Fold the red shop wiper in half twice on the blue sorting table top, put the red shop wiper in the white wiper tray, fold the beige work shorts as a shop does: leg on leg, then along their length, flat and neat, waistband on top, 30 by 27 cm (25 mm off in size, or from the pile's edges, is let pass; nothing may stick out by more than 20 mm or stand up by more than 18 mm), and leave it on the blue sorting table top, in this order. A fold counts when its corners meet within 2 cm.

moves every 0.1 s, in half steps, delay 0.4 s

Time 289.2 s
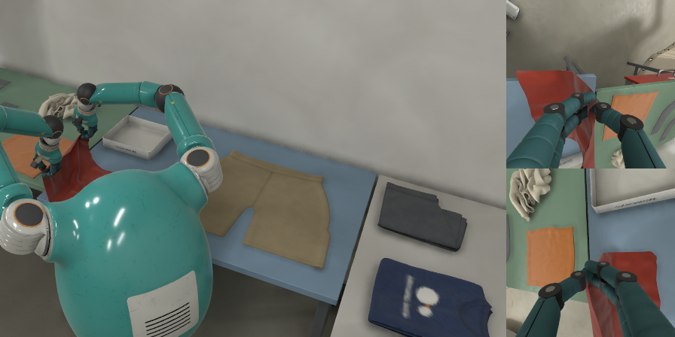C537 R371784659477591534588534468000t500496646i512500646m488504648e454717616 L352788606473593525412466533000t500505646i512499647m488497648e340696533

R497520497502500501500 L498518495501498503500
R501520496503500503500 L504518495
R512518492502500505500 L511518494502500505500
R519520490501500507500e528492511 L516520491502500505500
R526520489e532492513 L522518489502500505500
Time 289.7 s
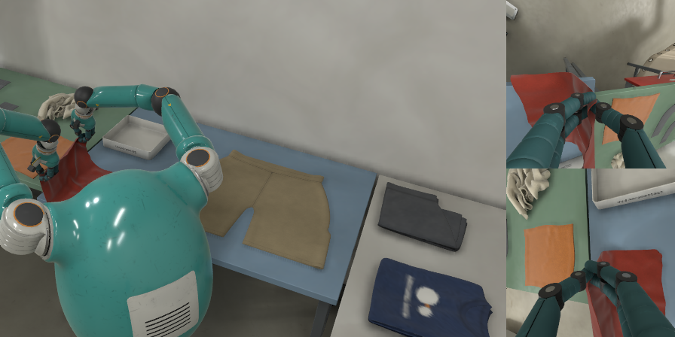C537 R369788658477591534588534468000t500496646i512500646m488504648e452719615 L350792606473593525412466532000t500505646i512499647m488497648e340697534

R527520487502500505500e533496513 L523518486501500507500
R525520486501500507500 L522518487501500507500
R524518488501500507500 L522516489502500505500
R524522488502500505500 L522518487502500505500
R522522489501500507500 L522518489503500508500
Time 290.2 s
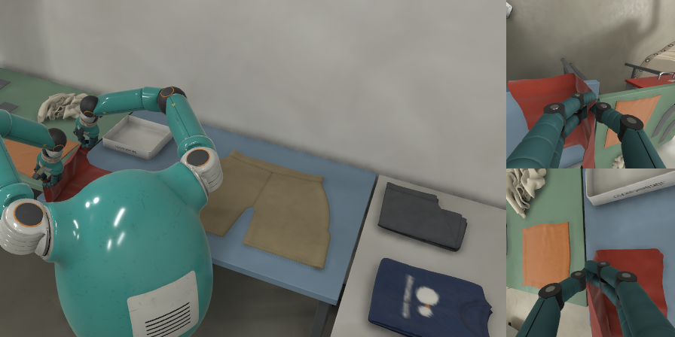C537 R373794655473589536587539468000t500496646i512500646m488504648e459718618 L354797603468591527413461531000t500505646i512499647m488497648e343698537

R521518491503500510500 L521518491503500510500
R523520492503500508500 L521518491503500510500
R523522490503500508500 L521518491503500508500
R523520490503500508500 L521518491503500508500
R523520492503500510500 L521518491503500508500
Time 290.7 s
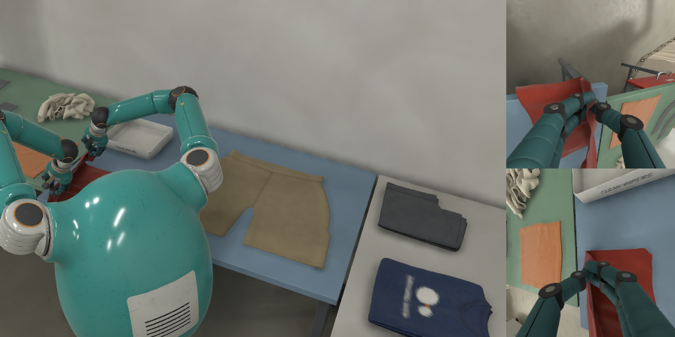C537 R380799652467586538583546469000t500496646i512500646m488504648e468719620 L360802600462588529416454531000t500504646i512499647m488497648e349699541

R521522491503500510500 L521518491503500508500e532510517
R521520491503500508500 L518518492503500508500
R521520491502500505500 L517518494503500508500
R520524493502500505500 L518520492501500507500
R517520494502500505500 L517518494502500505500e508526512
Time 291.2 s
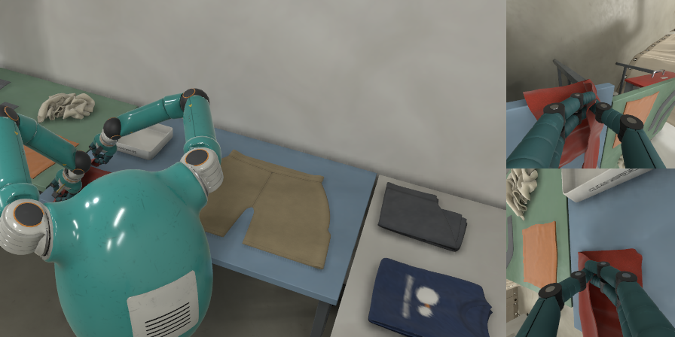C537 R386805650460582540579553471000t500496646i512500646m488504648e476723622 L365807598456584531420447529000t500504646i512499647m488497648e356702546

R517518494502500505500 L516516493502500505500e501530509
R513516494502500505500 L513514494502500505500e501526507
R510510496502500505500 L510510496
R510512496 L510512496501500503500
R508510497501500503500 L507508499
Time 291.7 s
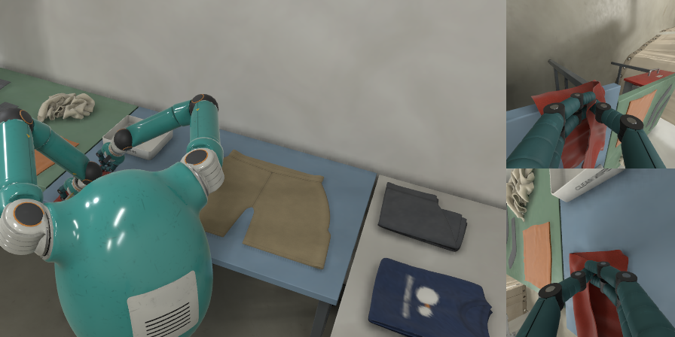C537 R391810648455579542576558472000t500496646i512500646m488504648e483728623 L370812596450580533424442528000t500504646i512499647m488497648e360709549

R505506498 L504506500501500503500
R503504499 L503504499
hold
hold
hold
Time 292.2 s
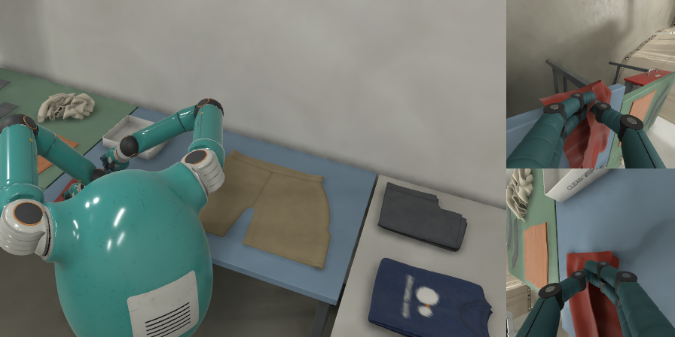C537 R394813647453577544574561473000t500496646i512500646m488504648e486731623 L373814595448578534426439527000t500504646i512499647m488497648e362712551

R503502499 L503502497
R507502499 L508504497
R510502497 L510506496498500499500
R510502497 L510506496
R509504499 L510506496
R507504499 L510504497
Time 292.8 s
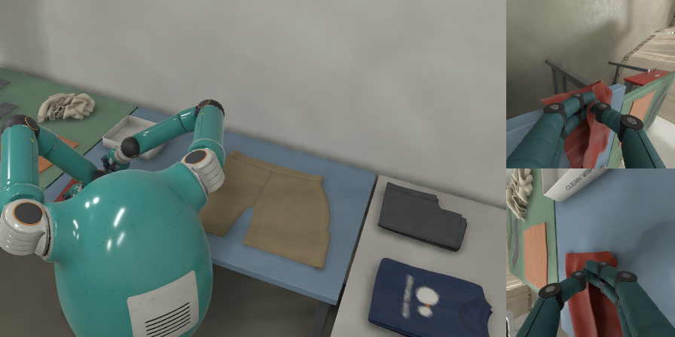C537 R394814646452577543574561473000t500496646i512500646m488504648e486731623 L374815595447578534426438527000t500504646i512499647m488497648e363712551

L505502498
hold
hold
hold
Rt500513493i500492495m500486493 Lt500487494i500511495m500513494
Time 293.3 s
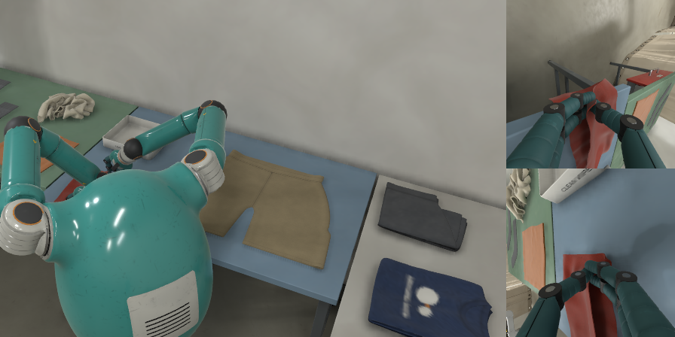C537 R397815646452576543574561473000t500496646i512500646m488504648e488731623 L376816594448578534426439527000t500504646i512499647m488497648e364714552

Rt500506496i500499498m500494496 Lt500495496i500503497m500505496
R500498500t500493499i500511500m500506498 L500498500t500507499i500491499m500493498
Rt500485500i500516500m500514498 Lt500515500i500483500m500485499
Rt500483501i500517501m500515499 Lt500517501i500482500m500484499
Lt500513501i500486500
Rt500495500m500505500 Lt500505500i500494500m500495500
Li500499500
Lt500499500
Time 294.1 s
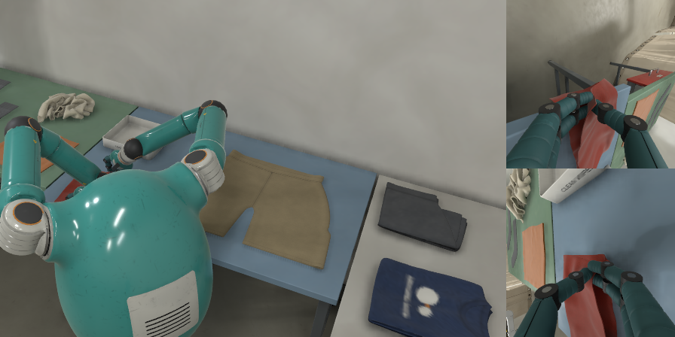C537 R397814646452576544574561473012t500485645i512513646m488514646e488731623 L376816594448578534426439527013t500516645i512486647m488486646e364714552

hold
L500498500
R500498500 L500496500
R500496500
Re498490499 L500498500
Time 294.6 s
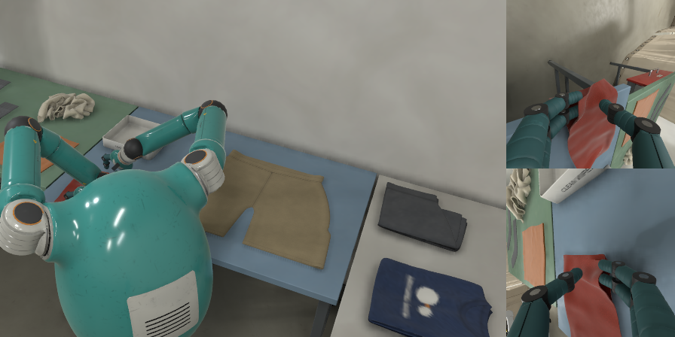C537 R397814646452576544574561473023t500480645i512519647m488519646e488731623 L376816594448578534426439527023t500521645i512481646m488481646e364714552

R500498500 L500498500
L500498500
hold
hold
R500498500
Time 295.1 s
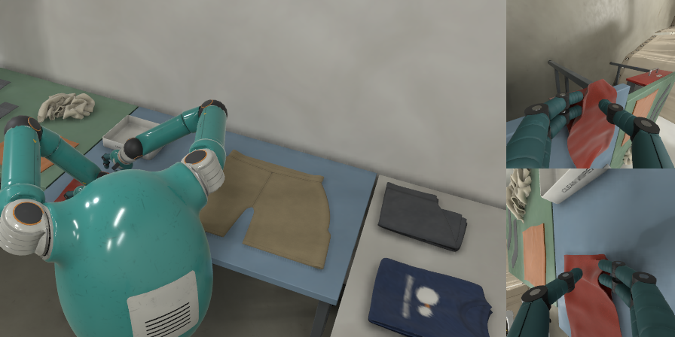C537 R397814646452576544574562473023t500480645i512519647m488519646e488730623 L376815594448578534426439527022t500520645i512481646m488481646e364713551

hold
hold
R503496499 L503494499
R504492495 L505490498
R507484494 L509484495
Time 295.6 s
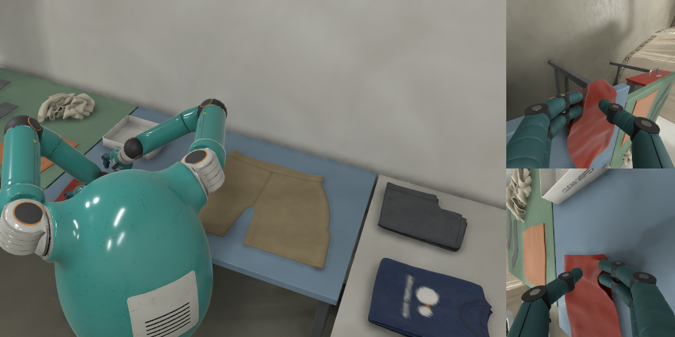C537 R397814646452576544574561473023t500480645i512519647m488519646e488730623 L376815594448578534426439527022t500520645i512481646m488481646e364713551

R510482491 L510480491
R511478489 L512476492
R512478487 L514474493
R513476488 L515474491
R513476488 L515476491
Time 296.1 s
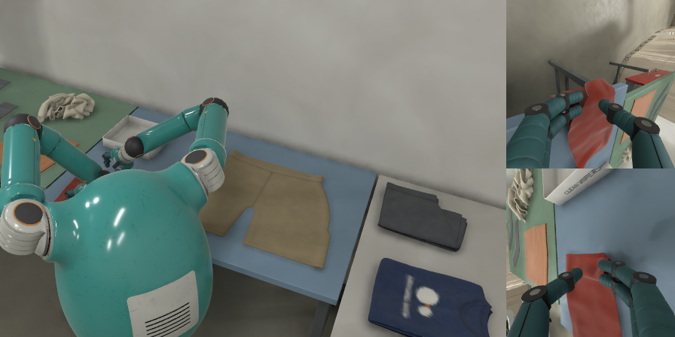C537 R398810644453576544574562473023t500480645i512519647m488519646e490728623 L378811592448578534426439527022t500520645i512481646m488481646e364710551

R512474486 L515476491
R513476488 L515478489
R513478488 L515478491e512478498
R513480488e514480497 L513480490
R510484491e510482497 L511484494
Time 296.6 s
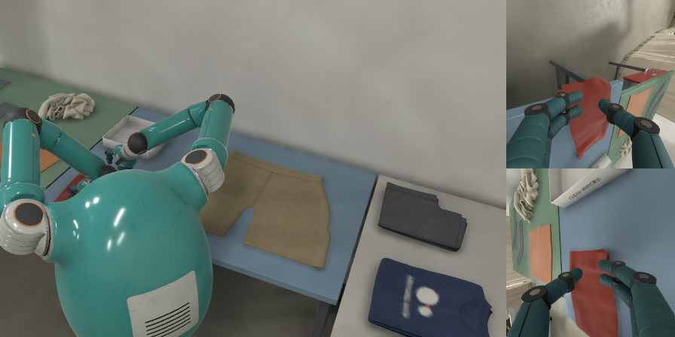C537 R402804641452576544574562473023t500480645i512519647m488519646e495724622 L382805590448578534426439527022t500520645i512481646m488481646e365705550

R506486496499500502500 L508490497
R503496497 L503498497
hold
L500498500
R500500500
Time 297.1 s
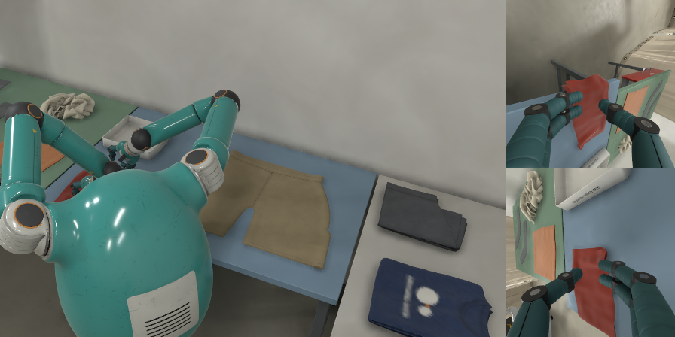C537 R405799638452576543574562473023t500480645i512519647m488519646e499720621 L385800588448578534426439527022t500520645i512481646m488481646e368701550

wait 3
B500501499
B500503497
B500505495
B499508492
B499510489
B499513486
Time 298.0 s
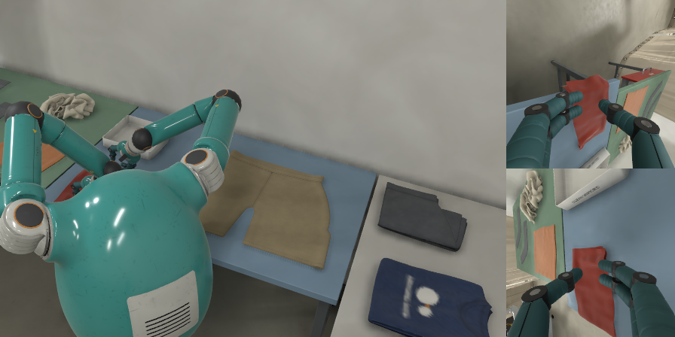C537 R405799638452576543574562473023t500480645i512519647m488519646e499720621 L386800588448578534426439527022t500520645i512481646m488481646e367701550

B499516484
B499518481
B499520478
B498522476
B498525474
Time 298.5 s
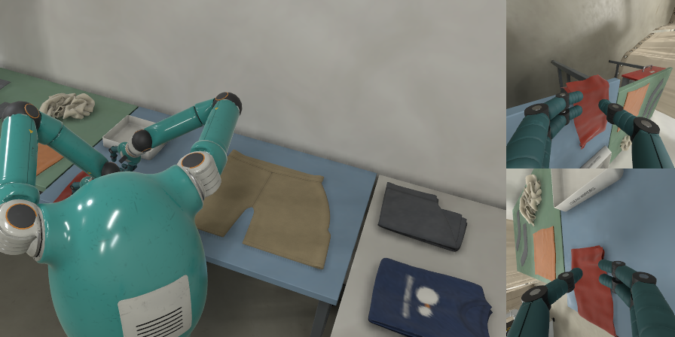C537 R406799636454576545572562470023t500480645i512519647m488519646e499720614 L385800587449578536427439530022t500520645i512481646m488481646e365701549

B498527472
B498529470
B498530468
B498532466
B498533465
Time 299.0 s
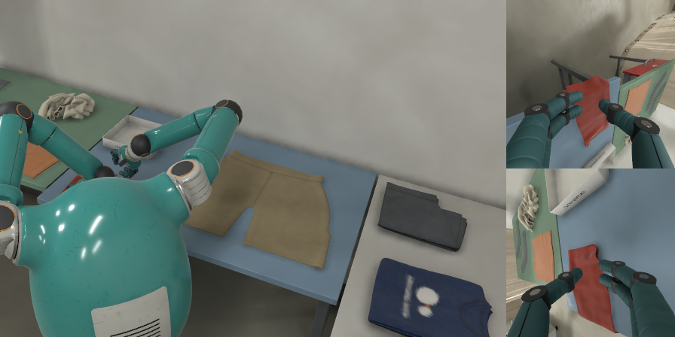C537 R409799631458576549569562463023t500480645i512519647m488519646e500720600 L383800584453578540430439537022t500520645i512481646m488481646e359701548

B498535463
B498536462
B498537461
B498538460
B498538459
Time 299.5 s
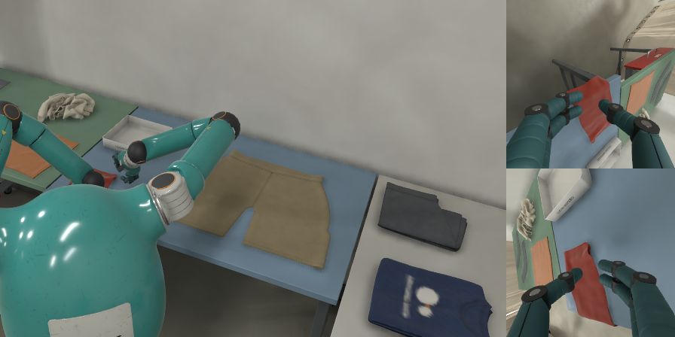C537 R412799624465576554564562455023t500480645i512519647m488519646e497720581 L380800580458578546435439546022t500520645i512481646m488481646e351701548

B498538459
B498539459
B498540458
B498539458
B498539459
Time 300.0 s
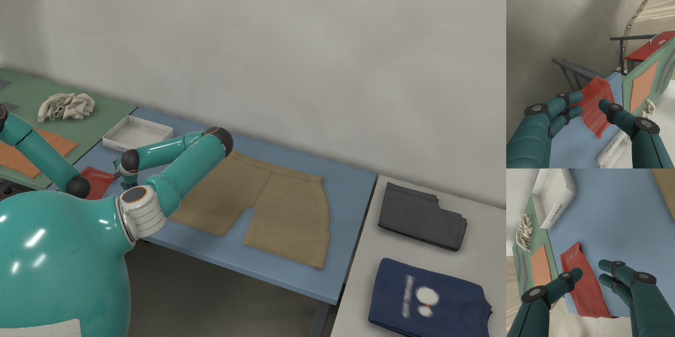C537 R414799615473576559556562445023t500480645i512519647m488519646e492720559 L375800577466578552443439555022t500520645i512481646m488481646e343701549

B498538460
B498538460
B498537461
B498536462
B498535463
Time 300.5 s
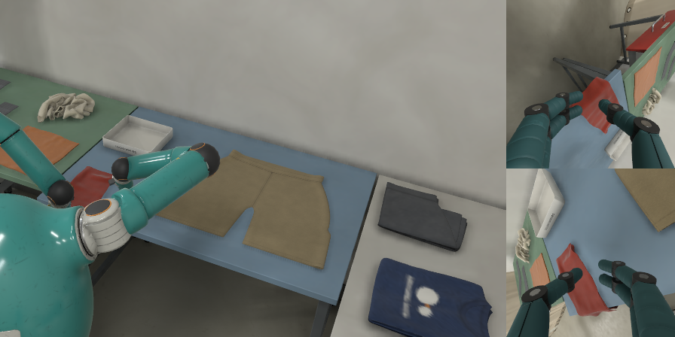C537 R414799605483576563547562437023t500480645i512519647m488519646e483720538 L370800574475578557453439563022t500520645i512481646m488481646e334701552

B498534464
B498532466
B498530468
B498529469
B498527471
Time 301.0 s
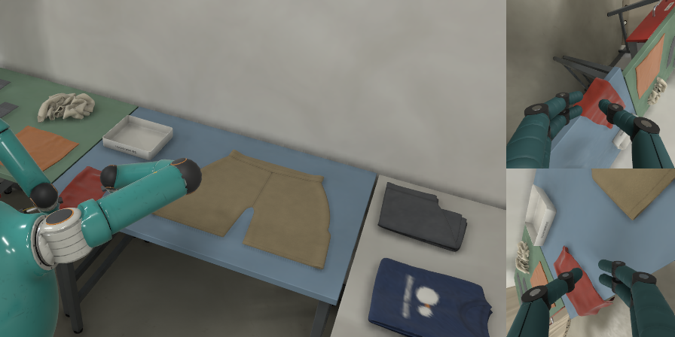C537 R413799596494576564536562430023t500480645i512519647m488519646e471720520 L365800572484578560464439570022t500520645i512481646m488481646e326701556

B498525474
B498523476
B498520478
B499518480
B499516483
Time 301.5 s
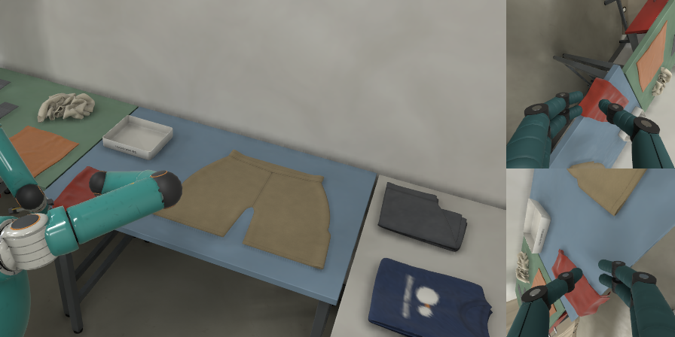C537 R412799590500576565528562427023t500480645i512519647m488519646e460720507 L361800571491578561471439574022t500520645i512481646m488481646e320701559

B499513486
B499511489
B499508492
B499505494
B500503497
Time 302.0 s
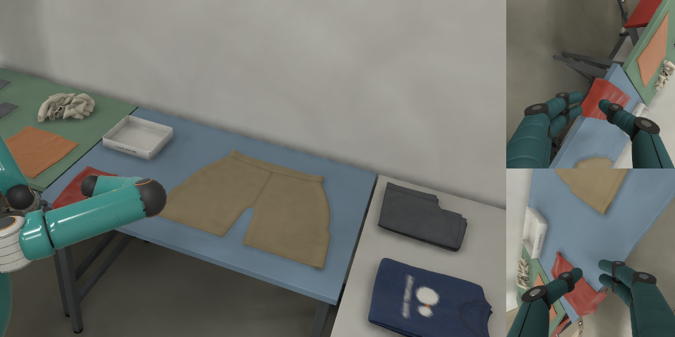C537 R410799585505576565523562425023t500480645i512519647m488519646e453720499 L359800570495578562477439576022t500520645i512481646m488481646e317701562

hold
hold
hold
hold
E501498
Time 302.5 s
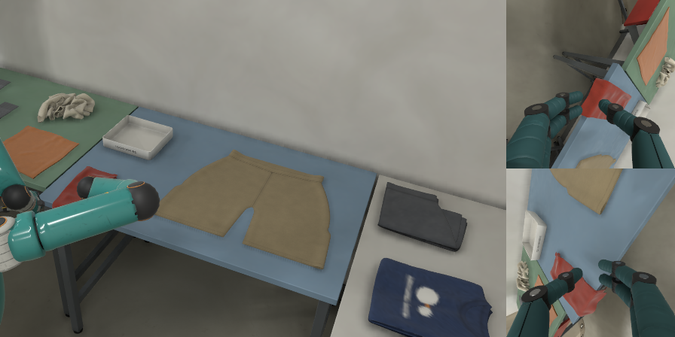C537 R410799584507576564521562424023t500480645i512519647m488519646e451720498 L358800570497578562479439576022t500520645i512481646m488481646e316701563

E508481
E521452
E534423
E541408
E537416
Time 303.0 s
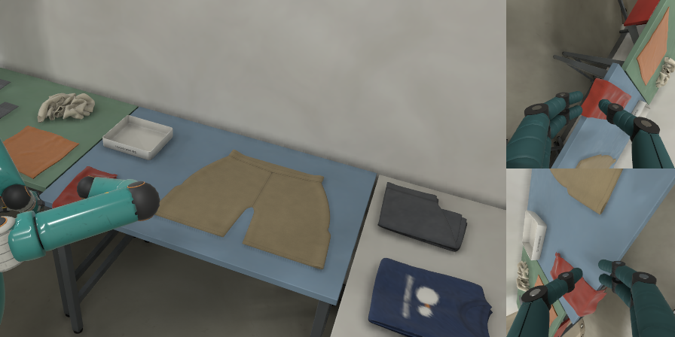C537 R410799584507576564521562424023t500480645i512519647m488519646e451720498 L358800570497578562479439576022t500520645i512481646m488481646e316701563

E525443
hold
hold
hold
hold
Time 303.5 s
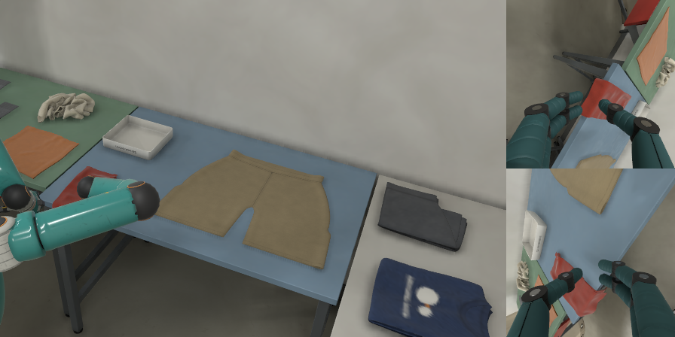C537 R410799584507576564521562424023t500480645i512519647m488519646e451720498 L358800570497578562479439576022t500520645i512481646m488481646e316701563

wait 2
L491500505499504498500
L483500513499510496500
L473502519498516494500
L462504525499520492500e442498539
L455502529498524490500e410512557
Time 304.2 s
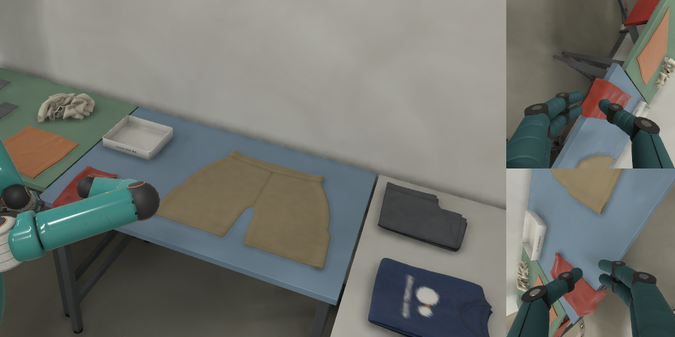C537 R410799584507576564521562424023t500480645i512519647m488519646e451720498 L358800570497578562479439576022t500520645i512481646m488481646e315700563

L449502534496528489500e383524565
L447502535498532488500e366530559
L447506535498532488500e355538546
L448502537497530486500e350530528
L447504535497530486500e350526511
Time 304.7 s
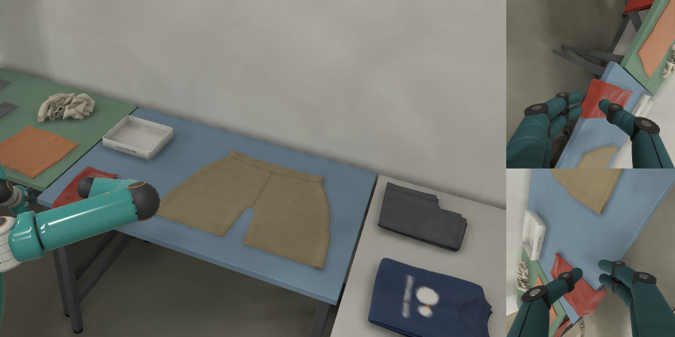C537 R410799584507576564521562424023t500480645i512519647m488519646e451720498 L348800577514579560489441580022t500520645i512481646m488481646e295701575

L449504534498532488500e349530495
L450500538498532488500e351528479
L448504537498530488500e361526466
L448504537498530488500e380522459
L456498536498526488500e408510460
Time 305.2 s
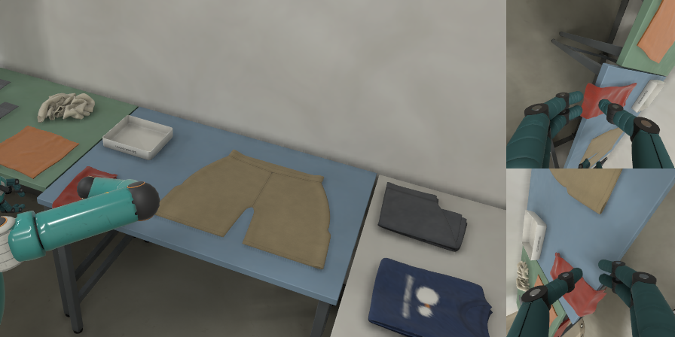C537 R410798584507576564521562424023t500480645i512519647m488519646e451720498 L333801588542577549509443582022t500520645i512481646m488481646e254710581

L462504529498522490500e437508468
L472500523499518492500e461500476
L480502514498512494500e477498485
L489500506499506496500e488500492
hold
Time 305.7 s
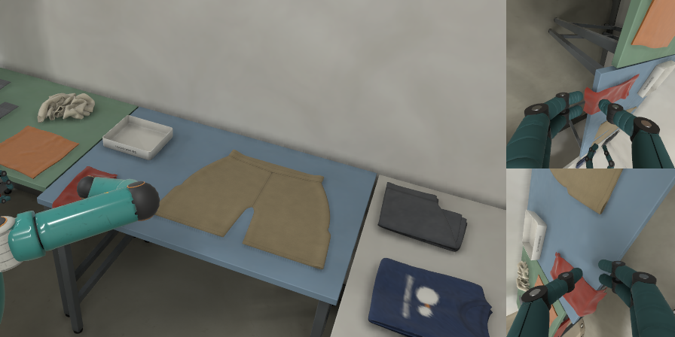C537 R410799584507576564521562424023t500480645i512519647m488519646e451720498 L320802596559573535523443579022t500520645i512481646m488481646e225715571

hold
hold
hold
L501500497
L505502492500504500500
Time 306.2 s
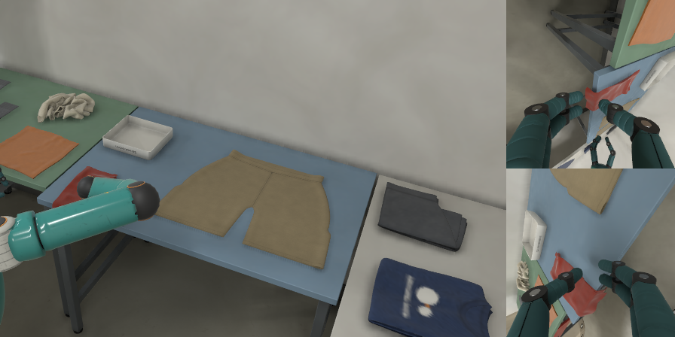C537 R410799584507576564521562424023t500480645i512519647m488519646e451720498 L317802599564571530527443577022t500520645i512481646m488481646e222714569

L510504486497508499500
L511506479496510500500e503508503
L514508469495514498500
L519508461494516496500
L524506455493518494500e504516505
L528504449492522490500e501522504
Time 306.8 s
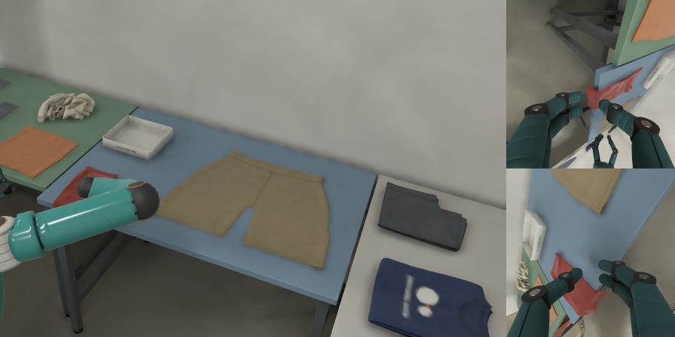C537 R410799584507576564521562424023t500480645i512519647m488519646e451720498 L318803596565571526530444577022t500520645i512481646m488481646e223715569

L530502444493524488500e504524505
L534496442494524483500e505524507
L537490439494526479500e505526507
L540484440495524476500
L541476444498522473500e506530504
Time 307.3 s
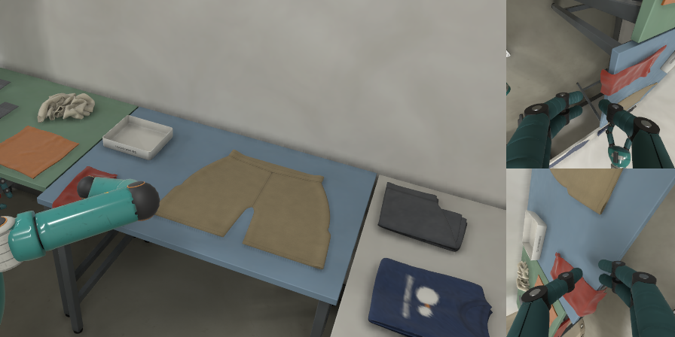C537 R410799584507576564521562424023t500480645i512519647m488519646e451720498 L325805584573568510540446574022t500520645i512481646m488481646e224720571

L542470446499518468500e506532504
L542462452499514464500e505534502
L540460464503508463500e505538502
L538454475507502461500e504538500
L535454485509496460500e504542499
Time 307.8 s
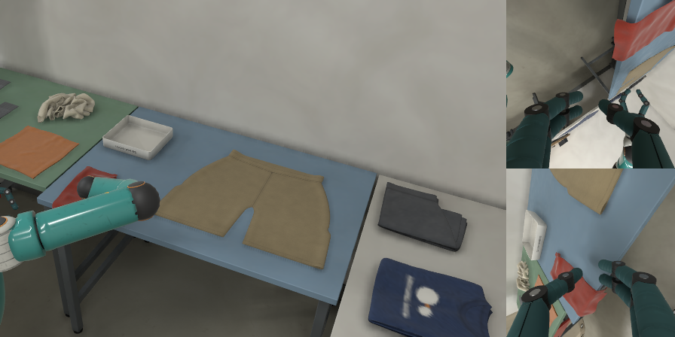C537 R410798584507576564521562424023t500480645i512519647m488519646e451720498 L336800567586551490544439566022t500520645i512481646m488481646e225728572

L529454498511488462500e503544497
L523460511513482465500e502546495
L519466523514476469500e502546493
L514470533514468475500
L506480540515464482500
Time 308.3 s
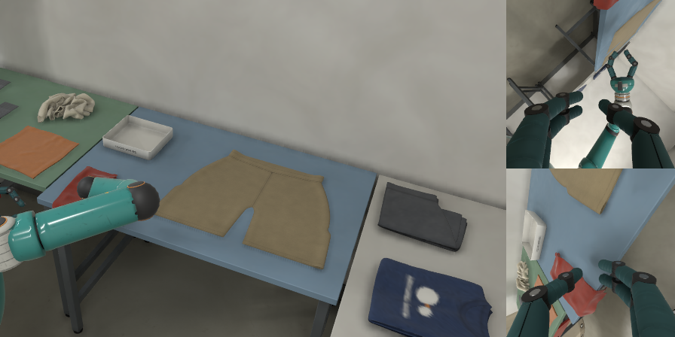C537 R410799584507576564521562424023t500480645i512519647m488519646e451720498 L348786560598515491517422560022t500520645i512481646m488481646e226739572

L498492546515460488500
L490502548513458495500e499546485
L484514549512458504500e496548482
L481524547512458510500e497544482
L476532543510460515500e500540483
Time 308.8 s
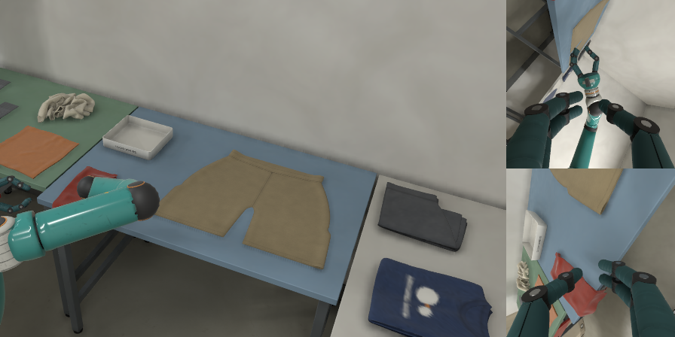C537 R410799584507576564521562424023t500480645i512519647m488519646e451720498 L351779568598494517486415550022t500520645i512481646m488481646e227751570

L472538538508462521500e499536481
L470546533503466526500e499536481
L469544526502470529500e497530482
L468548518500474530500e500530483
L469546514500478528500e498526484
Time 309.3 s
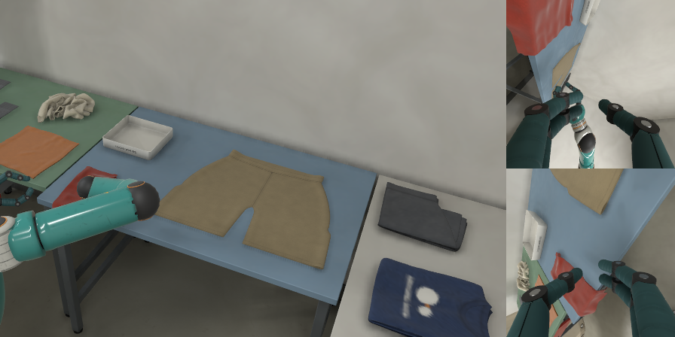C537 R410799584507576564521562424023t500480645i512519647m488519646e451720498 L345785582585498553477409533022t500520645i512481646m488481646e226762565

L471546509499482526500e499524485
L474540505496486525500e500520487
L477534502496490523500e498516488
L480528499497492520500e498514490
L484524497497494516500e501510491
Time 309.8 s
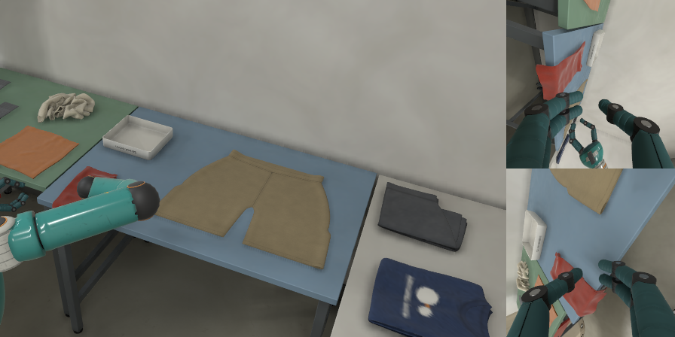C537 R410799584507576564521562424023t500480645i512519647m488519646e451720498 L336798588567518572494404529022t500520645i512481646m488481646e225770560

L489518498498496511500e500508494
L494508500
L498504501499498503500
L500500500
hold
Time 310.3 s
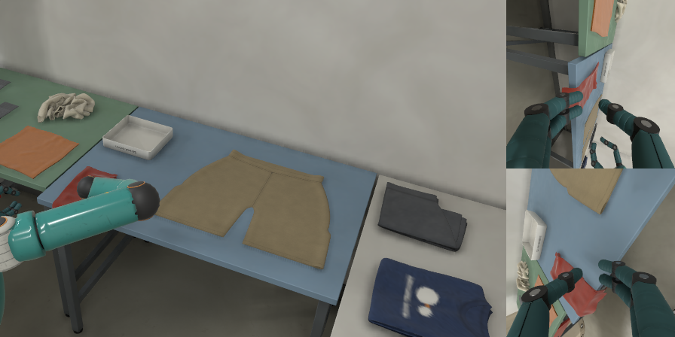C537 R410798584507576564521562424023t500480645i512519647m488519646e451720498 L330807589556532576510406532022t500520645i512481646m488481646e225773558

hold
hold
R497502499
R490508495497496503500
R474516488494490507500
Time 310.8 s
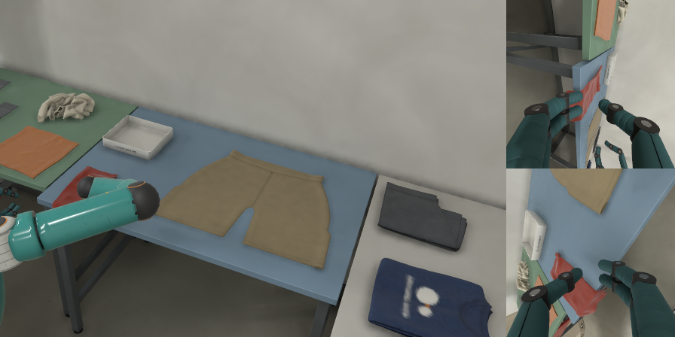C537 R410799584507576564521562424023t500480645i512519647m488519646e451720498 L329808589555533577512406532022t500520645i512481646m488481646e225773558

R461524481491482510500e502512499
R445530473489478515500e503520497
R432532466488472519500e503522497
R417528461489468523500e501524497
R407526456490466529500e503530497
R400514454494464534500e502532495
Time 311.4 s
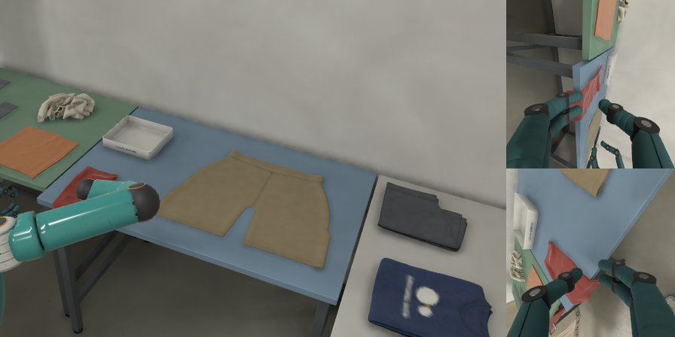C537 R401804580494580559525559423023t500480645i512519647m488519646e451722498 L329808589555533577512406532022t500520645i512481646m488481646e225773558

R395504452499464539500e504536492
R394486456508466544500e503536490
R398474461514470548500e503540490
R409458472520478548500e502542489
R423446484526490548500e501544487
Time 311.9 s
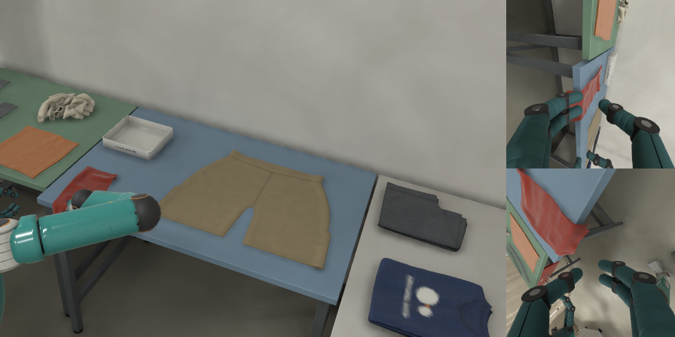C537 R374808567453576545532563429023t500480645i512519647m488519646e452731497 L329807589555533577511406532022t500520645i512481646m488481646e225773558

R443438496530500546500e500544483
R464438507531510544500e499546481
R486442520533524537500e497544482
R510454528530534529500e496548478
R532466535525542521500e497546474
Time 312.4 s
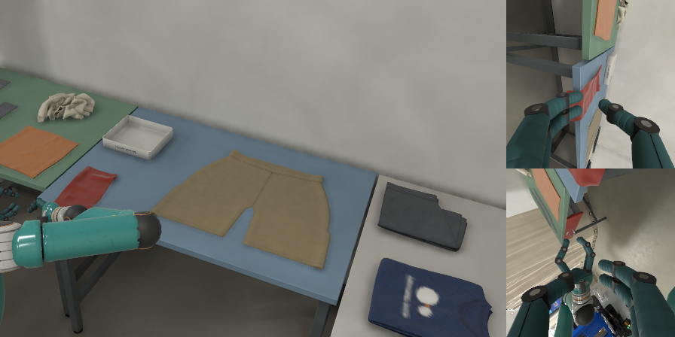C537 R351795561420537547509585448023t500480645i512519647m488519646e452743493 L329807589555533577512406532022t500520645i512481646m488481646e225773558

R551486532519550512500e497546474
R564504529513554501500e494544472
R571520525504552494500e494540472
R574532515498550488500e494536472
R573546502490548485500e493534475
